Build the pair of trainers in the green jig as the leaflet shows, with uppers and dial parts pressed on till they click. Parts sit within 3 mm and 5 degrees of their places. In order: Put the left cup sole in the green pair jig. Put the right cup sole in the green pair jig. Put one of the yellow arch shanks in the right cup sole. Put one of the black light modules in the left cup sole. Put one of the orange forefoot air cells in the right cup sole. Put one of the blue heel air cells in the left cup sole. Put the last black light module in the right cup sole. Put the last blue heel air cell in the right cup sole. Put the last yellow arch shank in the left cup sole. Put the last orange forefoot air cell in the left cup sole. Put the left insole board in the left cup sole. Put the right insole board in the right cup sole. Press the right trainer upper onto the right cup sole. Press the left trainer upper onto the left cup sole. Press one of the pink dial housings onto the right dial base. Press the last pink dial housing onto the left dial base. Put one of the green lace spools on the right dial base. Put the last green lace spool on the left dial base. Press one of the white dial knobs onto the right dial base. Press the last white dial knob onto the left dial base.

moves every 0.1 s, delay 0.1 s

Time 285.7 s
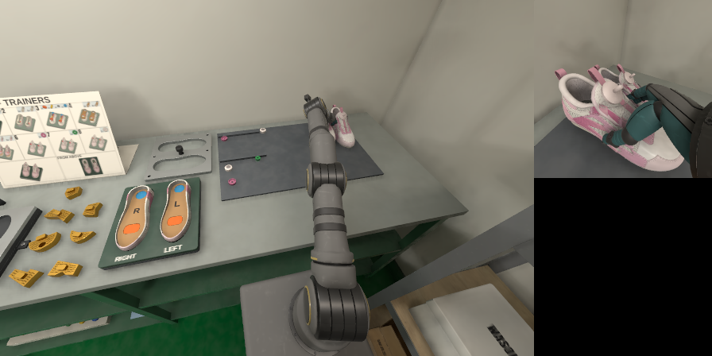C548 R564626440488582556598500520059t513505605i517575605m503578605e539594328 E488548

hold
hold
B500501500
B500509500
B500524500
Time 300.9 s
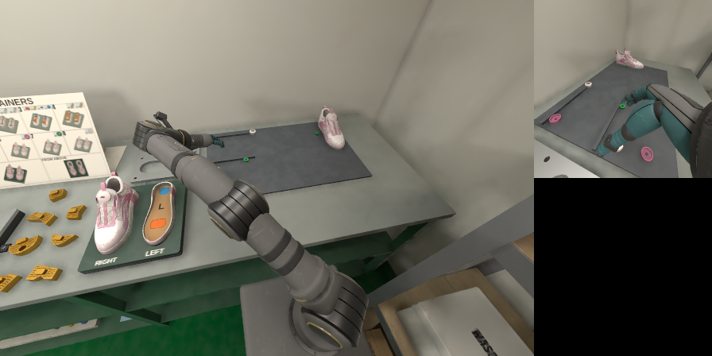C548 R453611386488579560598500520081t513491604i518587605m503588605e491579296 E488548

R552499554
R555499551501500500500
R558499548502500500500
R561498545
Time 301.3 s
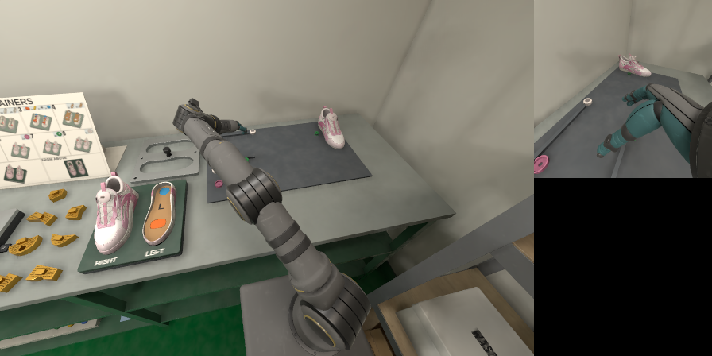C548 R475611407488578561598500519081t513491604i518587605m503588605e500580307 E488548

R562498543502499501500
R564499539
R566499536
R568499532501500500500
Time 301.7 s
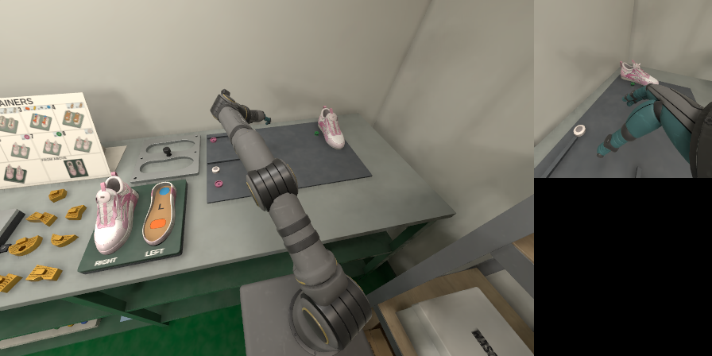C548 R494611420487577562598500520081t513491604i518587605m503588605e506579312 E488548

R569499529
R571499525502500500500
R572499522
R573499518
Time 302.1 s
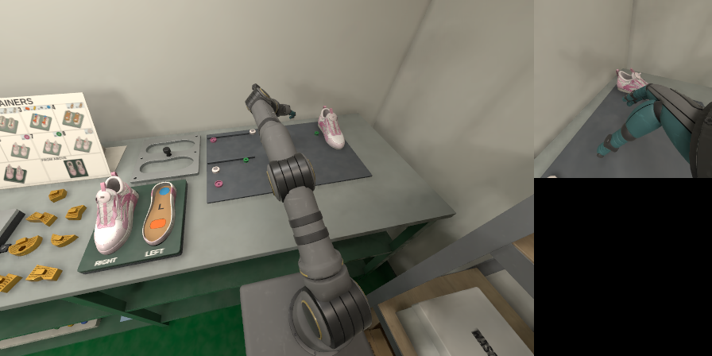C548 R522611432487576563598500520081t513491604i518587605m503588605e519579318 E488548

R574499515501500500500
R574499511502500500500
R575499507
R575499502e536498502
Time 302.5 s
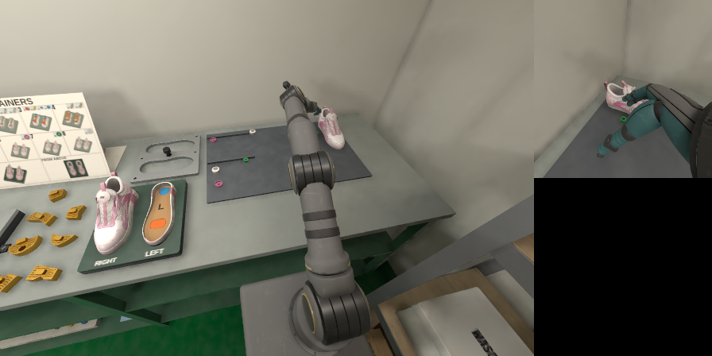C548 R545611436487576564598500520081t513491604i518587605m503588605e527580320 E488548

R574500499501500500500
R570504498
R562511500
R542523503501500500500
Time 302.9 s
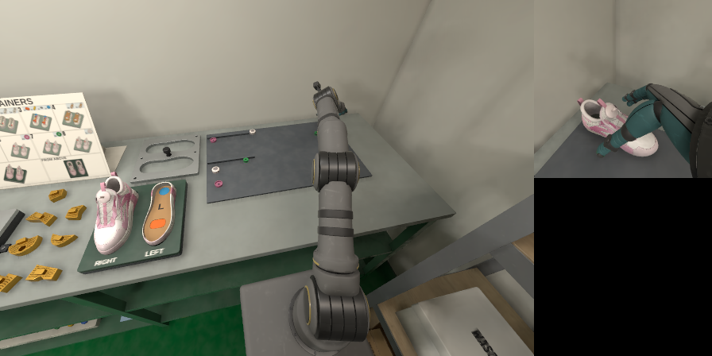C548 R574612436486575565598500521081t513491604i518587605m503588605e542581321 E488548

R522531506
R506531507
R501524506
R500513503
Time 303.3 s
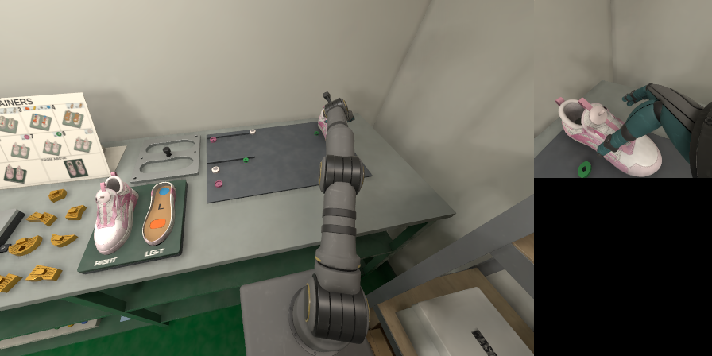C548 R580622438486574565598500521081t513491604i518587605m503588605e544584323 E488548

hold
R500501500
hold
hold
hold
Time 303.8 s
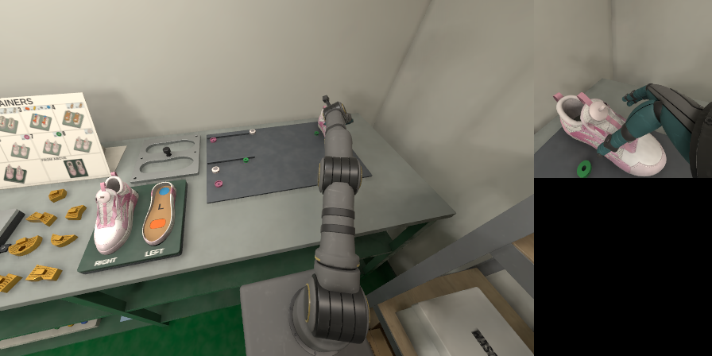C548 R579624439487574566598500520081t513491604i518587605m503588605e544586324 E488548

hold
R499500499
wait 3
R499506503
R498513506
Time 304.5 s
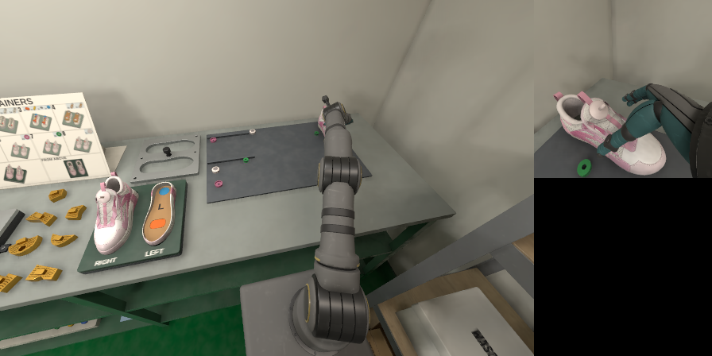C548 R579624438487574565598500520081t513491604i518587605m503588605e544586324 E488548

R498518508
R498519509
R498519508
R499518508
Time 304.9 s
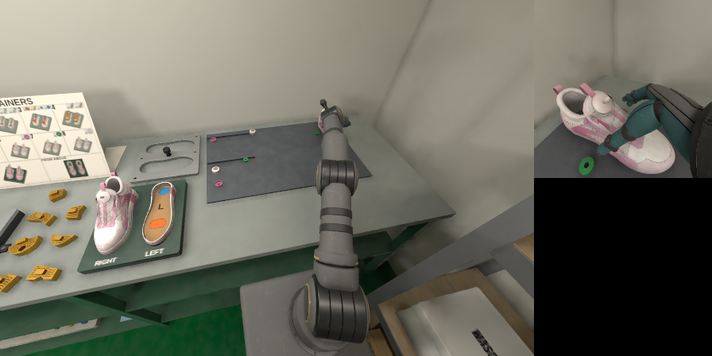C548 R579629441487574565598500520081t513491604i518587605m503588605e544591326 E488548

R499512505
hold
hold
Rt500503501i500498500m500498500
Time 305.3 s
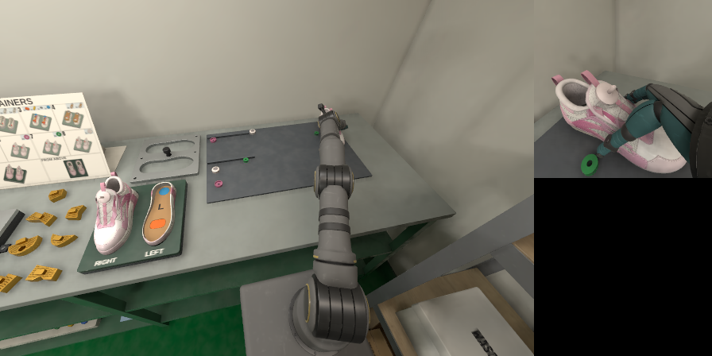C548 R578634443487574565598500520081t513491604i518587605m503588605e544596328 E488548

R500500500500500501500t500505501i500496500m500496500
Rt500505501i500497500m500496500
Rt500505500i500500499m500495500
Rt500504500i500506498m500495500
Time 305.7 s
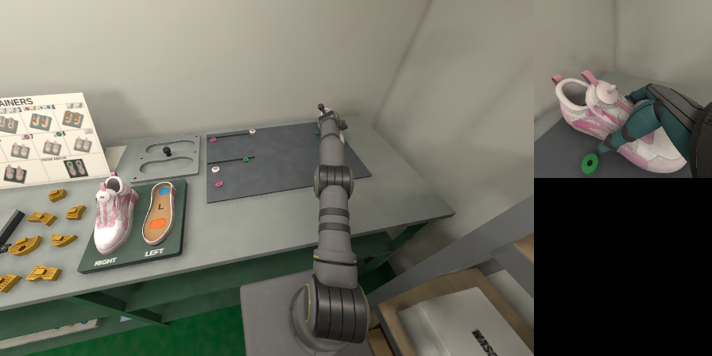C548 R578634443486574565598501520074t513496605i518580607m503584605e545597328 E488548

Rt500504500i500507498m500495500
Rt500504500m500495500
Rt500504500m500495500
Rt500504500m500495500
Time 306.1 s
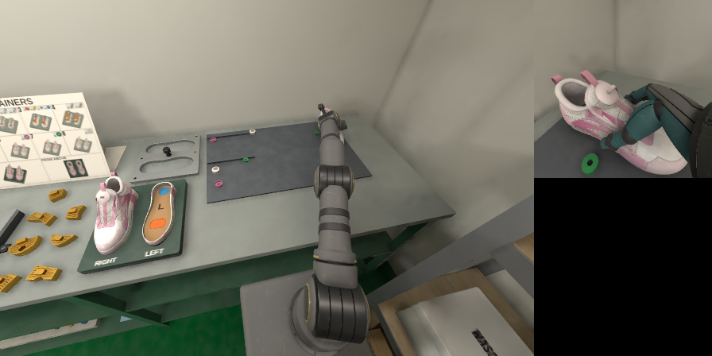C548 R578634443486574565598501520069t513500605i518584606m503579605e545597328 E488548

Rt500506501i500498501m500498500
Rt500519500i499489503m500494500
Rt501532497i499480503m500489499
Rt501533495i499480502m500486498
Rm500484498
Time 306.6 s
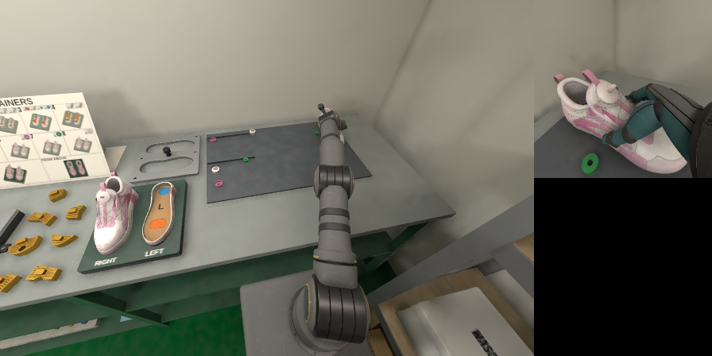C548 R578634443486574565598501520061t513505605i517578607m503579606e545597328 E488548

Rt501532495
Rt501532494
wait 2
R500496500
R500490500
R500479500
R501471499
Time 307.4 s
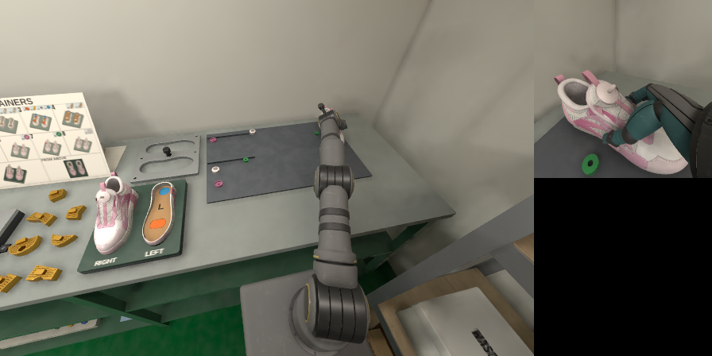C548 R578632443486574565598500520060t513505605i517577607m503579605e545596328 E488548

R501477499
R501488499
hold
hold
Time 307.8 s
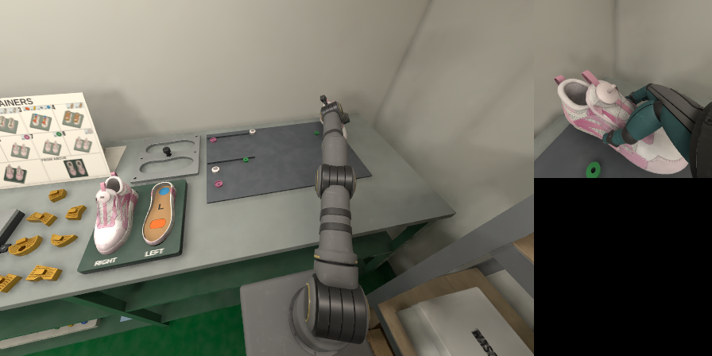C548 R578626443486574565598501520060t513505605i517577607m503579605e545596328 E488548

hold
B500504500
B500516500
B500532500
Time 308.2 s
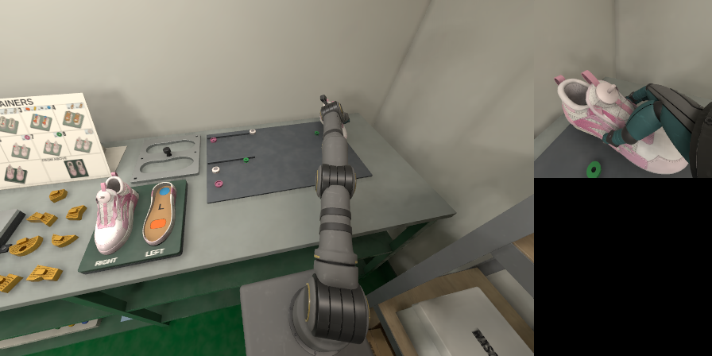C548 R578626443486574565598501520060t513505605i517577607m503579605e545596327 E488548

R496498499t500532494m501484498 B500544501
B500548501
B500543500
B500531500
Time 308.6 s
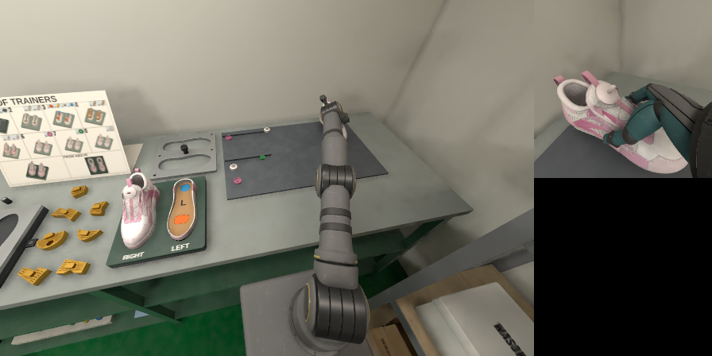C548 R578626443486574565598501520060t512505605i517577608m503579605e548595328 E488548

hold
hold
hold
hold
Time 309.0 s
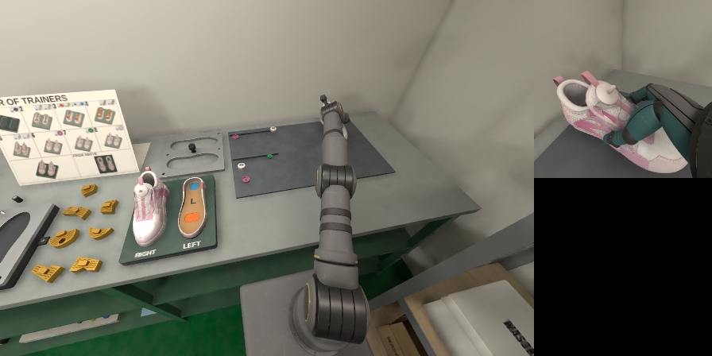C548 R578626443486574565598501520060t512505605i517577608m503579605e545596327 E488548

hold
hold
hold
R488499499
R474498498
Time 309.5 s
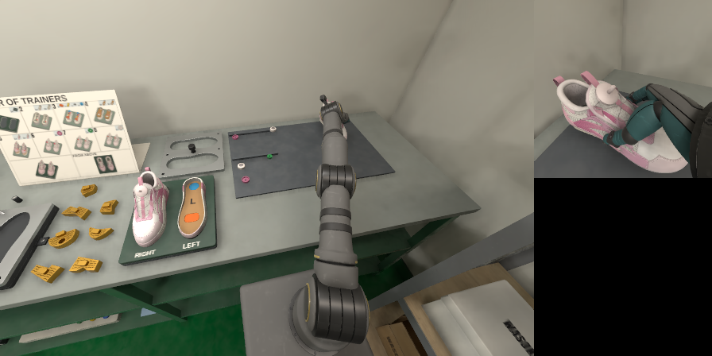C548 R577626443486574565598501520060t512505605i517577608m503579605e545595327 E488548

R452495497
R436495495
R426494493
R424495490
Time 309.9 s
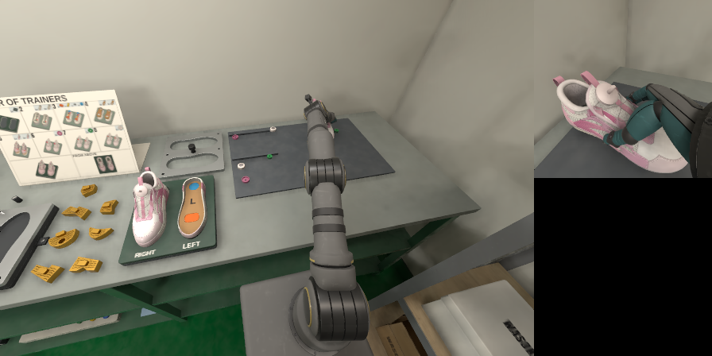C548 R560624442486574566598501521060t512505605i517577608m503579605e537589326 E488548

R425495487
R425495483
R426494479
R427494475
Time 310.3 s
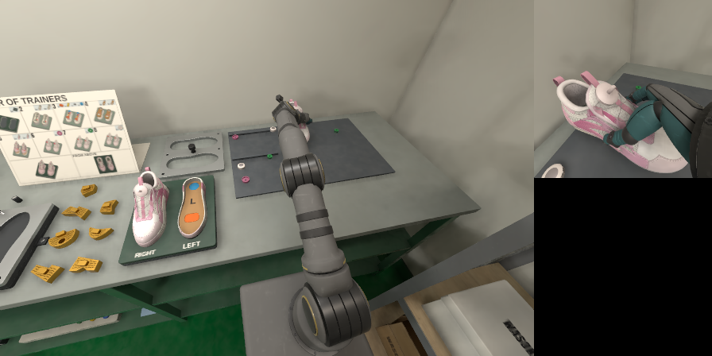C548 R533623437486574566598500520060t512505605i517577608m503579605e523583321 E488548

R429494471
R431494467t503532495i500486501
R432495464
R434495461500501500500e477490477
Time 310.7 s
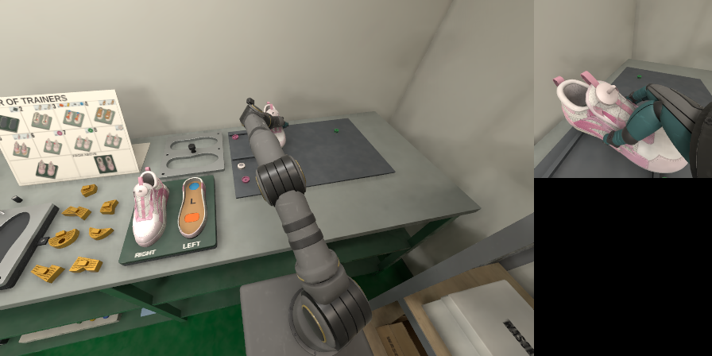C548 R507621426486574566598500520060t512505605i517577608m503578605e511579314 E488548

R437494457
R439494453
R442494450499500500500
R444495447
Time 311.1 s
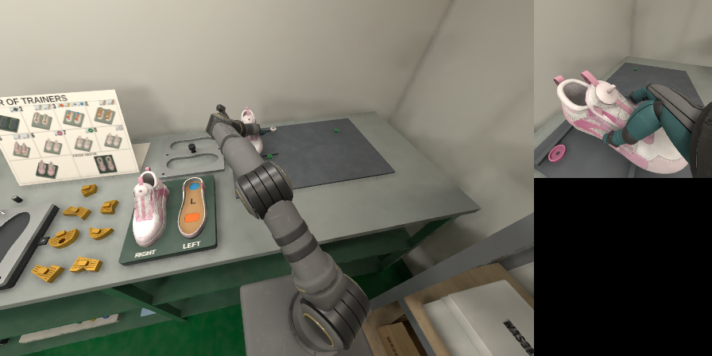C548 R484619410487574566598500520060t513505605i517577608m503578605e503575305 E488548

R448495444
R451494441
R455494438
R458494436
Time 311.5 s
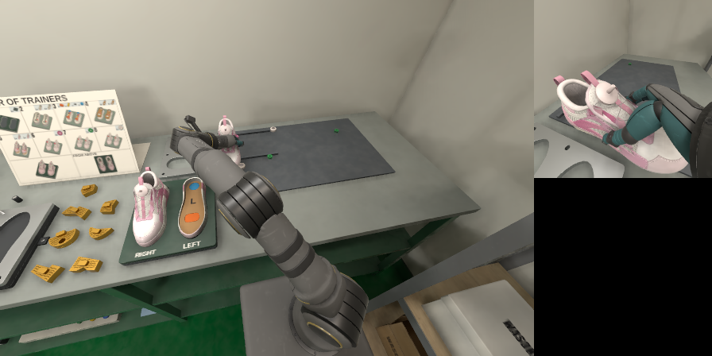C548 R465617390486574566598500520060t513505605i518577608m503578605e497571294 E488548

R462495434
R466495432
R470494430
R474495429499501500500
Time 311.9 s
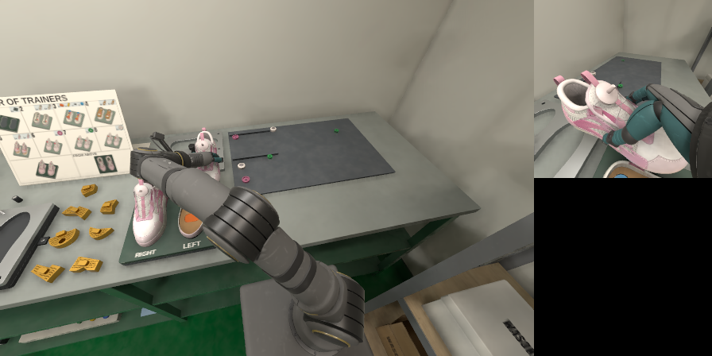C548 R452615365486574566598500520060t513505605i518577608m503578605e495567283 E488548

R478500433
R483506441
R489513461
R495516482
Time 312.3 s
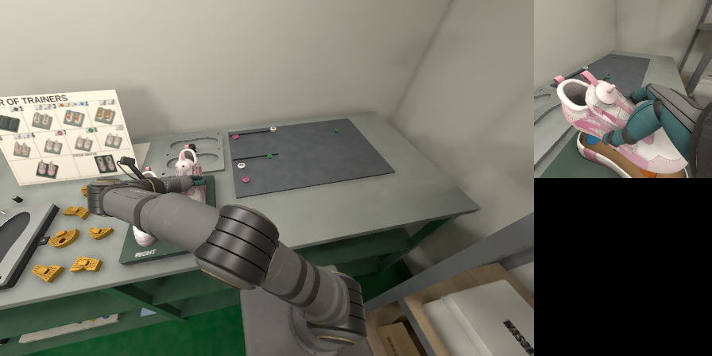C548 R444616342487574566598501519060t513505605i518577608m503578605e495565274 E488548

R499513496
hold
hold
R501499501500500500500
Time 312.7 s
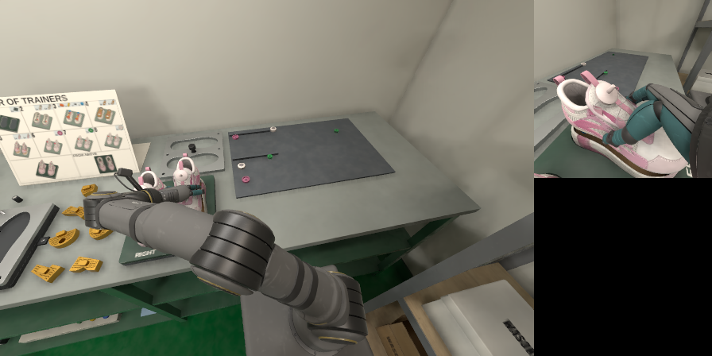C548 R443620340487574566598500519060t513505605i518577608m503578605e494566273 E488548

hold
R501500501t502536493i499484501m501483499
R501505500501499500500t502539491i499481500m501482498e499501494
R502509499502498501500t502541489i499479499m501480497e497501488
R501511499502498501500e496502486
R501511500e495504489
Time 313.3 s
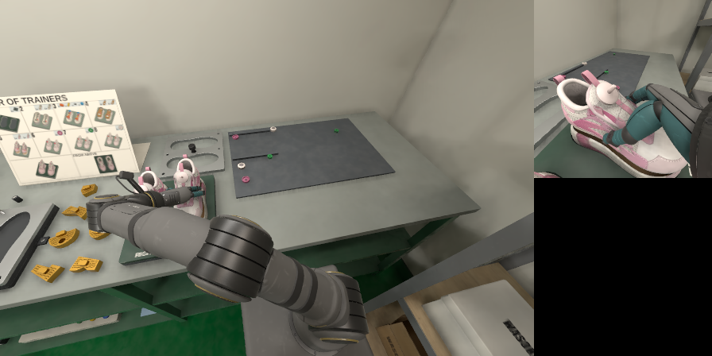C548 R443622339486573567598500520059t513506605i517576607m504578605e493566271 E488548

R501512501m500479497e494505492
R501512501e494505493
R501510500e495504494
R501509500e496504495
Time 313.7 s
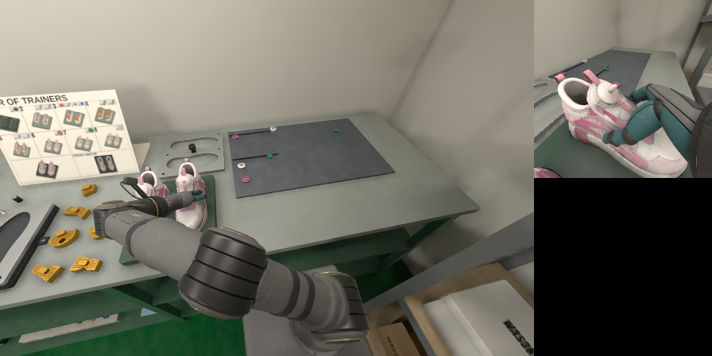C548 R443626340485573567598501521059t513506605i517576607m503578605e491568268 E488548

R501507501e496504497
R501507502
R501507502
R501508502
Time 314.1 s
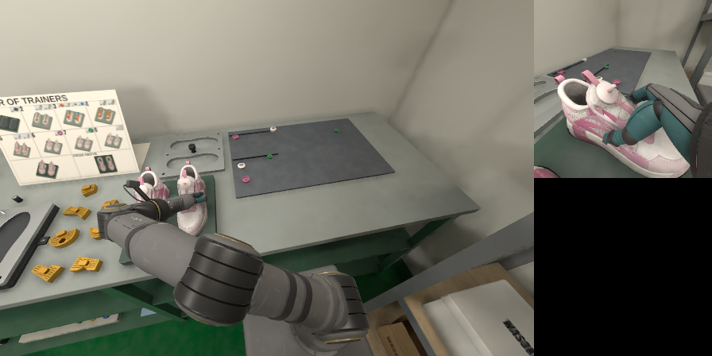C548 R443628340485573567598500521059t513506605i517576607m503578605e490569267 E488548

R500509503
R500511504
R500512504t502541489i499477499m500482497e495506498
R500512504
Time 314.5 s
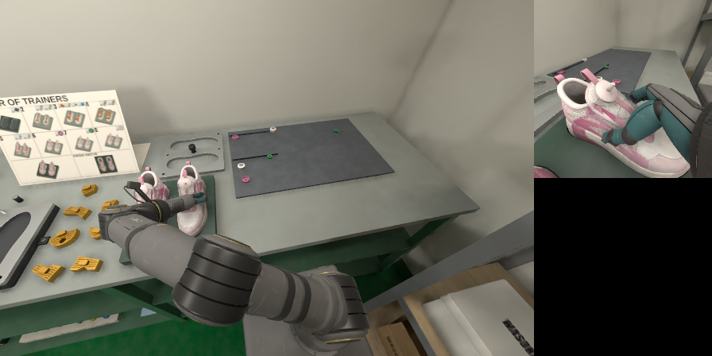C548 R443629340485572568598500521059t515506605i518576607m504578605e489570267 E488548

hold
hold
R500511505
hold
R500512505
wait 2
R500507504
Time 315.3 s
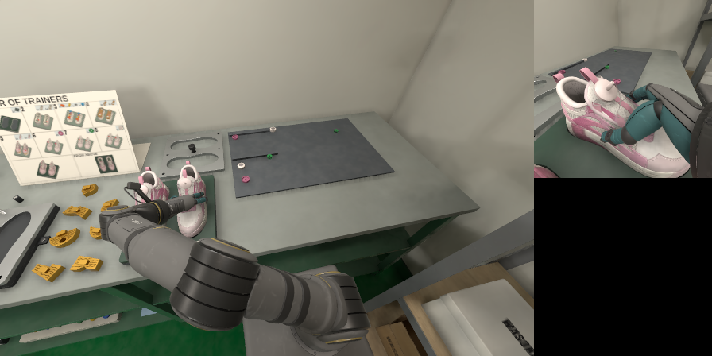C548 R443630340485572568598500521059t517506605i519576607m505578604e488570266 E488548

R501502503
R501497502
R501494501
R502494501
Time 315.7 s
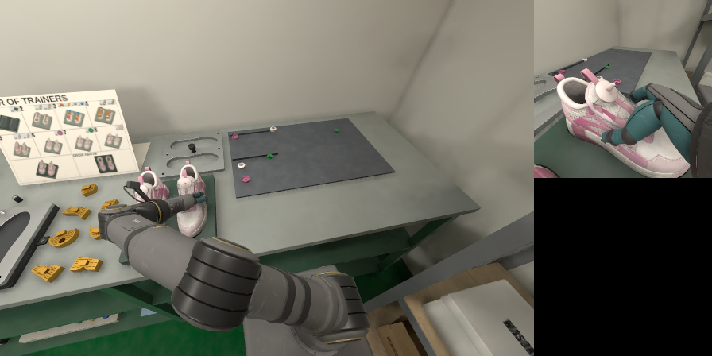C548 R443629340485573567598500521059t515506605i518576607m504578604e489570266 E488548

hold
hold
R501498500
hold
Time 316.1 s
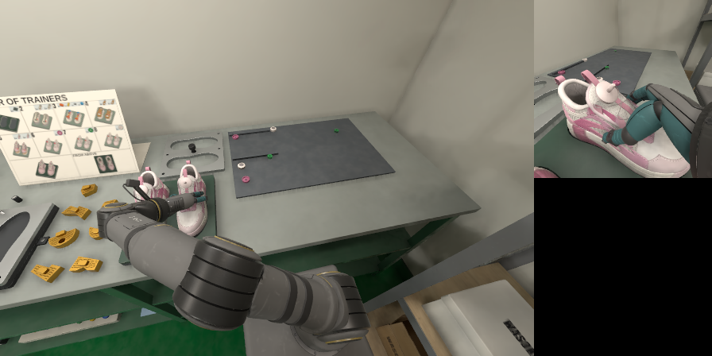C548 R443628340485573567598501521059t514506605i518576607m503579605e490569266 E488548

hold
R501498501
R501498501
hold
hold
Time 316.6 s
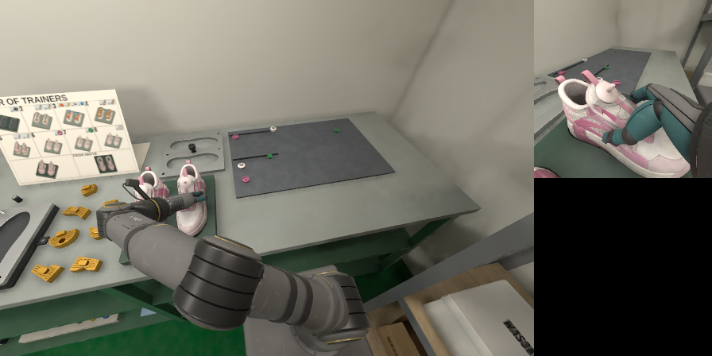C548 R443627340485573567598501521059t514506605i517576607m503579605e490569266 E488548

R501492500
R501486500
R501481500
R501482500
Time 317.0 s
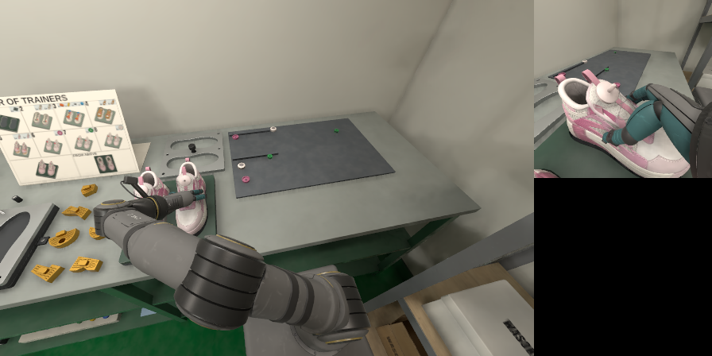C548 R443624340485573567598501521059t514506605i517576607m503579605e491568266 E488548

R501487500
hold
hold
hold
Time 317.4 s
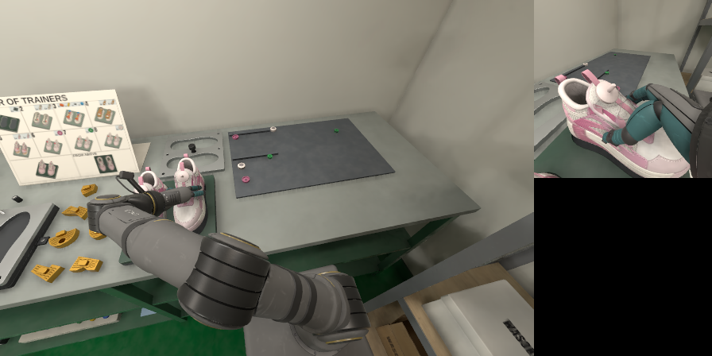C548 R443620339485573567598501521059t514506605i517576607m503579605e492567266 E488548

hold
Rt504541489
R501499501
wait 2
R501500501
R501502500500499500500
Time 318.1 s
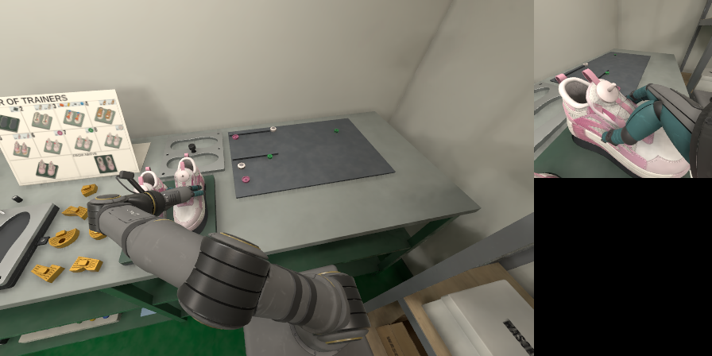C548 R443620340485573567598501521059t515506605i517576607m503578605e492567266 E488548

R500505500500498499500
R499508499
R499510499
R500511500
